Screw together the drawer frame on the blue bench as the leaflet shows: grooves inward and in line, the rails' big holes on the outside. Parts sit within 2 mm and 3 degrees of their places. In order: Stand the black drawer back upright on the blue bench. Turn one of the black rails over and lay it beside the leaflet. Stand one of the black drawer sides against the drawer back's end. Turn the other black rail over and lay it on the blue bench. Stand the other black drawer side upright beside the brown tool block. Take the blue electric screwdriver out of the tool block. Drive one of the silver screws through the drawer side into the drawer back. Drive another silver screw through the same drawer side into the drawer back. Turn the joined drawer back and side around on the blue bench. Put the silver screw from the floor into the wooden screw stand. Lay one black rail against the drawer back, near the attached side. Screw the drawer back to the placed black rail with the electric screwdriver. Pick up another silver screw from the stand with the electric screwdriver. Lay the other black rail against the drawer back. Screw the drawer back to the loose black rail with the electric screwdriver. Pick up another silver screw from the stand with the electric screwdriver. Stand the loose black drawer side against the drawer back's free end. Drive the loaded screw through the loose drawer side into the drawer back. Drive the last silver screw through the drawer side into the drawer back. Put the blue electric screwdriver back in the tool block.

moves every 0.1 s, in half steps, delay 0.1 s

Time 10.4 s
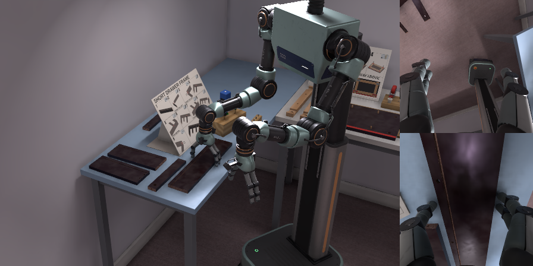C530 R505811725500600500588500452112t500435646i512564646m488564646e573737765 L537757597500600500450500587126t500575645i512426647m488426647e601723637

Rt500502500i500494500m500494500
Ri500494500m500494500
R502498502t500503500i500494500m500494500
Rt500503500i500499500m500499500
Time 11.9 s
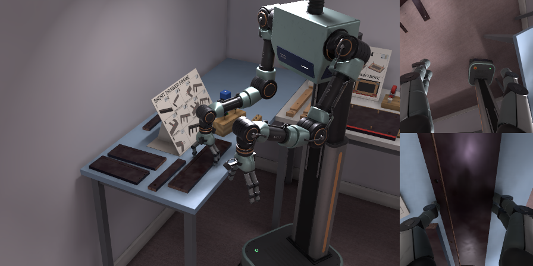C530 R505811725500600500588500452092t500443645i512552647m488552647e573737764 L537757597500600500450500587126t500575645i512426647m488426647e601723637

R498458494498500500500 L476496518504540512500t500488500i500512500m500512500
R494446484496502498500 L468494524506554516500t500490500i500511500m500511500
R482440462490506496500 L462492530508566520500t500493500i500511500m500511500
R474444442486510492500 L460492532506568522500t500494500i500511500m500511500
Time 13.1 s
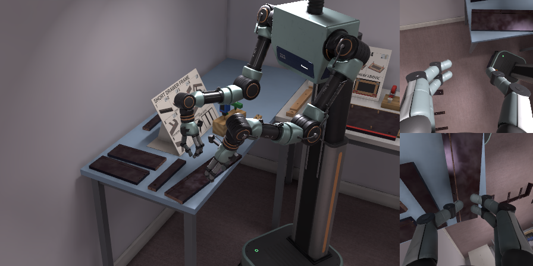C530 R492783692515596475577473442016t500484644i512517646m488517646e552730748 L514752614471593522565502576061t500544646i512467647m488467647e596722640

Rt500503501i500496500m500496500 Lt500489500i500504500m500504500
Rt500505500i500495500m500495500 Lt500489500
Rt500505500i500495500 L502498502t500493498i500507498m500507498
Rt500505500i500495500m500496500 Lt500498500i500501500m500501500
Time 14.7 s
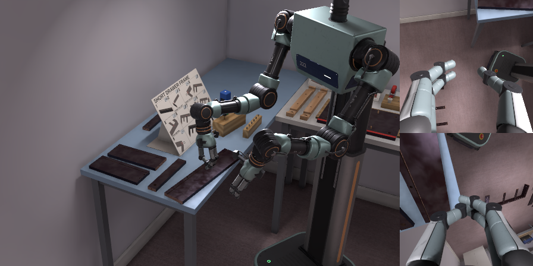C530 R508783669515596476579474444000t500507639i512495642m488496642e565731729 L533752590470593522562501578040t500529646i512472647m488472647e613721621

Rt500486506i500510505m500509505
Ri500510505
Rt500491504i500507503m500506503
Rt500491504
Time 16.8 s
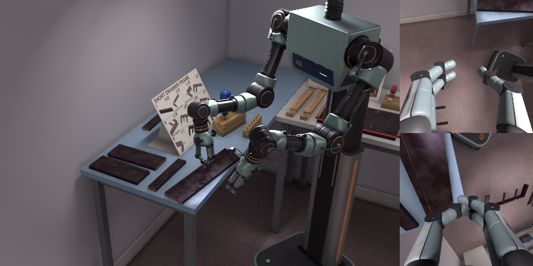C530 R507783672515596475578473444000t500501638i512492642m488493641e565731729 L531752593471593522562502578040t500529646i512472647m488472647e612721621

R490520546516502510500t500436507i500576508m500575508
R484528564522502514500t500435506m500572506
R482532572524502514500t500463495i500538494m500537494
R482532572524502514500t500483497m500514495
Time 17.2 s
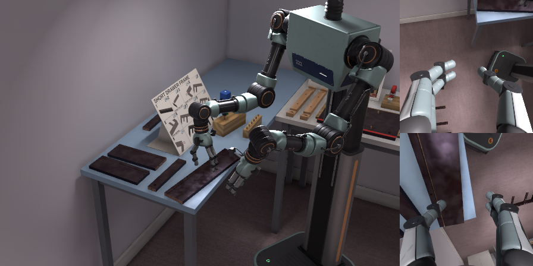C530 R504787680509598485579484441094t500444647i512555653m488556653e566732732 L531752593471593522562502578040t500529646i512472647m488472647e613721621

R486524556520502512500t500494499i500505497m500504497
R492516536514500508500i500501498
R498508518t500502501m500500499
R500502508502500502500i500499499m500499499
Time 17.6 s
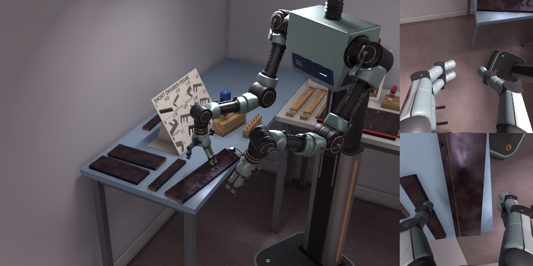C530 R501793692501600499579498439122t500429644i512568648m488568648e568733735 L531752593471593522562502578040t500529646i512472647m488472647e613721621

Rt500502501
hold
hold
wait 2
R502498498t500501500i500499499m500499499
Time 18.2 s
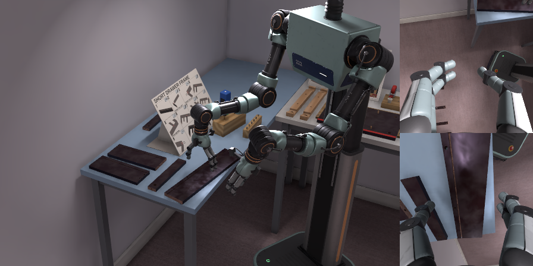C530 R500794693500600500579500439119t500431645i512567647m488567647e568733735 L531752593471593522562502578040t500529646i512472647m488472647e613721621

R504496498
hold
hold
hold
R502512500
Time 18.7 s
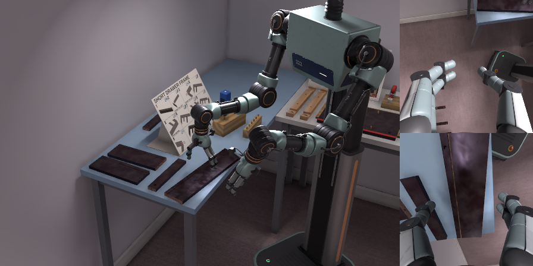C530 R501793692500600500579500439116t500432645i512566646m488566646e568733735 L531752593471593522562502578040t500529646i512472647m488472647e613721621

R502526498
R502544496
R502556496502502502500
R504558498
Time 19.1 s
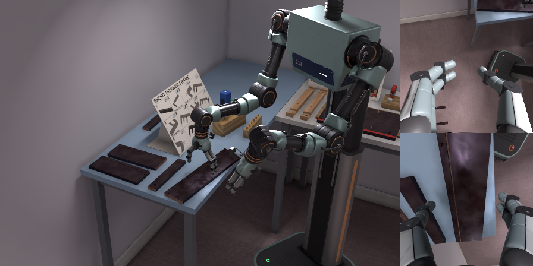C530 R501799692500600500579499439117t500432645i512566646m488566646e568733735 L531752593471593522562502578040t500529646i512472647m488472647e613721621

R502550500
R502536502
R500522502
hold
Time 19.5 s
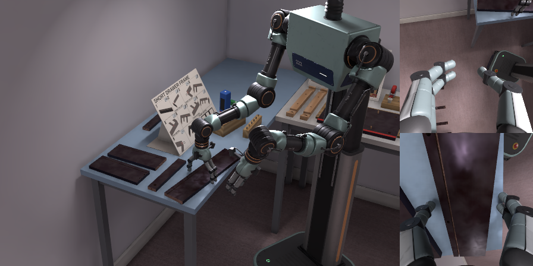C530 R501810691500600501579501439117t500432645i512566646m488566646e566732733 L531752593471593522562502578040t500529646i512472647m488472647e613721621

hold
hold
R504498502
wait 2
Rt500504500i500495500m500495500
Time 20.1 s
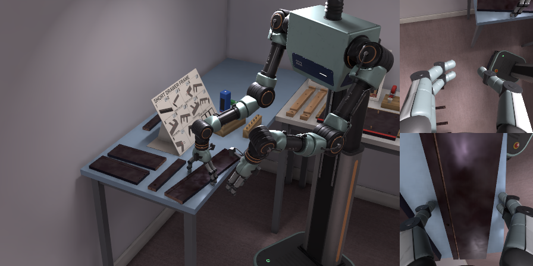C530 R501811691500600501579501439117t500432645i512566646m488566646e566732733 L531752593471593522562502578040t500529646i512472647m488472647e613721621

Rt500505500i500494500m500494500
Ri500494500m500494500
Rt500503500i500494500m500494500
Rt500503500i500494500m500494500
Ri500494500m500494500
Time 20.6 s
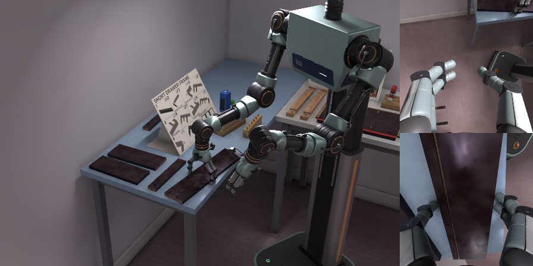C530 R501811691500600501579501439105t500437645i512559646m488559646e566732733 L531752593471593522562502578040t500529646i512472647m488472647e613721621

Rt500503500i500494500m500494500
Rt500504500i500499500m500498500
Rt500504500
Rt500516502i500486501m500486501
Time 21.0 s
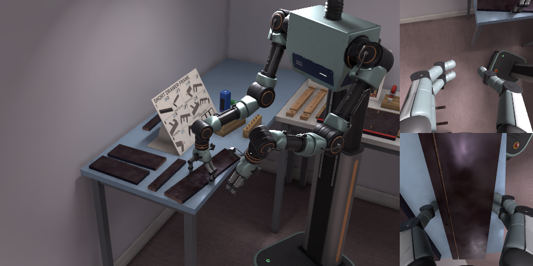C530 R501811691500600501579501439097t500440645i512554646m488554646e566732733 L531752593471593522562502578040t500529646i512472647m488472647e613721621

Rt500533499i500472499m500472499
Rt500547493i500461495m500461495
hold
Rt500549491i500461494m500461494
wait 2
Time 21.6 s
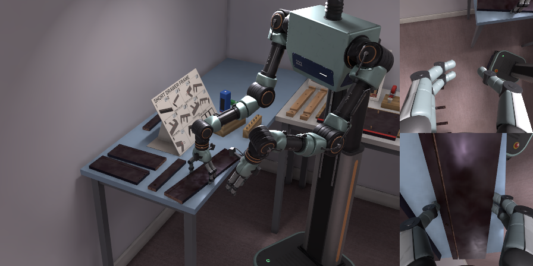C530 R501811691499600501579501439092t500443645i512552646m488552646e566732733 L531752593471593522562502578040t500529646i512472647m488472647e613721621

hold
R502490502
R502478502
R500462500
R500452500
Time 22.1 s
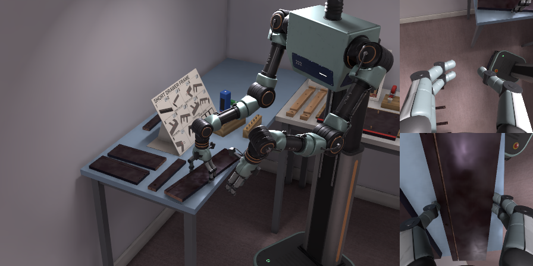C530 R501810692500600501579501439092t500443645i512552646m488552646e567732733 L531752593471593522562501578040t500529646i512472647m488472647e613721621

R502454500
R502464502
hold
hold
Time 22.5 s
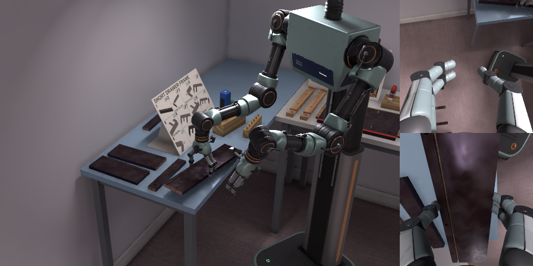C530 R501802691499600500579501439092t500443645i512552646m488552646e568733734 L531752593471593522562502578040t500529646i512472647m488472647e613721621

R502496500
R502494500
hold
hold
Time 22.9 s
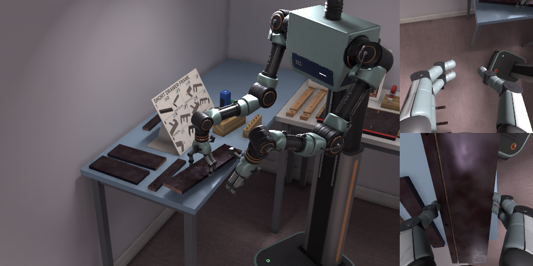C530 R501801691499600500579501439092t500443645i512552646m488552646e568733734 L531752593471593522562501578040t500529646i512472647m488472647e613721621

R504482504 L494496506504496504500
R508468506 L482496512508490508500
R514446508 L468494518516482514500
R518426510 L456490526522474520500
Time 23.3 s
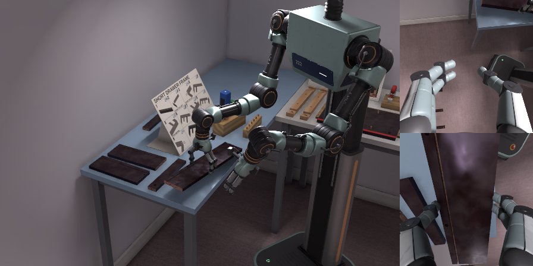C530 R502797692499600500579501439092t500443645i512552647m488552646e569733735 L528752594466591524559501581040t500529646i512472647m488472647e612721622

R520412512 L448486528528468524500
R520412510500500498500 L448484530530468524500
R516420500498498498500 L448480528534466522500
R506436484494496500500 L450476526536466522500
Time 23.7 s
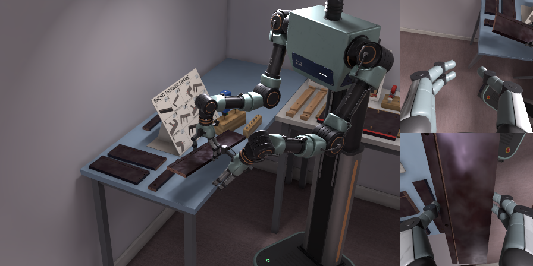C530 R505780694499600500579500439092t500443645i512552646m488552646e573734736 L516749600447579531540491591040t500529646i512472647m488472647e613722623

R490460460486494500500 L454474522536468520500
R478476438480494500500 L456472518538468520500
R470488426476492502500 L462472514538470518500
R470488420474492502500 L468474512536474516500
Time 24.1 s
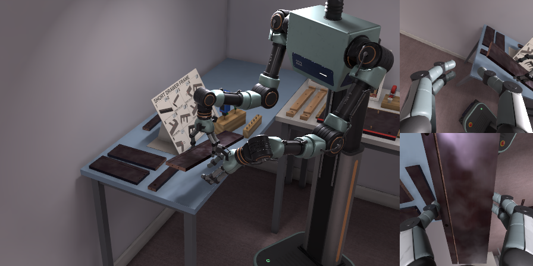C530 R502774684499599489581494442092t500443645i512552647m488552646e570733732 L506743604429561535521470593040t500529646i512472647m488472647e614724625

R472486420472494502500 L478478508528480510500
R474482420472494502500 L488482504518486508500
R474478420472494502500 L496490504510494504500
R474472420472496502500 L502496502504498502500
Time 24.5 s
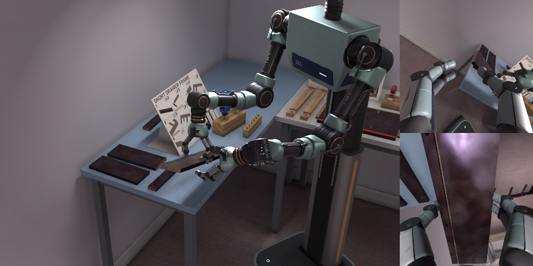C530 R497772669499596472584486448092t500443645i512552646m488552646e564730728 L501740605421550536512456589040t500529646i512472647m488472647e614725626

R474470420472498502500
R476468422472498502500
R478462422470500502500 L502496502
R478458426470500500500
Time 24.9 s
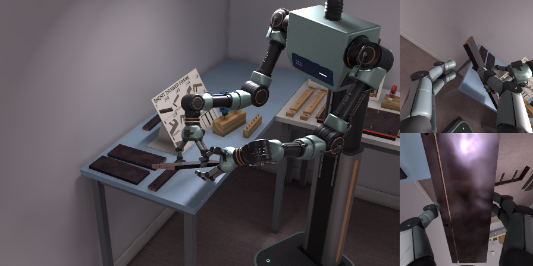C530 R490766649499587451586476454092t500443645i512552646m488552646e558726722 L501739605420549536511454588040t500529646i512472647m488472647e615725626

R478458430472502500500
R476454428472504500500
R478450430472504498500
R476446434472504498500 L504498502
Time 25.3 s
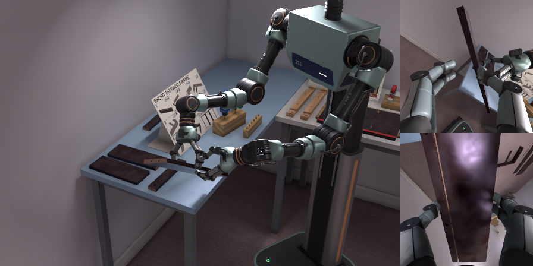C530 R485758633498575434585466459092t500443645i512552646m488552646e553721718 L501739605420549536512454588040t500529646i512472647m488472647e615725626

R476444436472506498500
R476442438472508498500
R478442444474510498500
R478444450476510496500
